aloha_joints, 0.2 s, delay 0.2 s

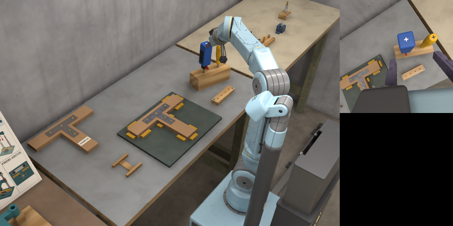R joints -13 -4 -47 94 -5 56 -35, 455 -255 245, 63 -22 -74, -33 -94 0, 72. Torso joints 312. Base. Camera -302 950 1107, 47 -58 -66, -77 -63 1
[-0.224, -0.064, -0.823, 1.640, -0.080, 0.985, -0.617, 1.00, 0.312, 0.000, 0.000, 0.000]

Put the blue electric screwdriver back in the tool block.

[-0.223, -0.104, -0.796, 1.611, -0.149, 1.049, -0.600, 1.00, 0.312, 0.000, 0.000, 0.000]
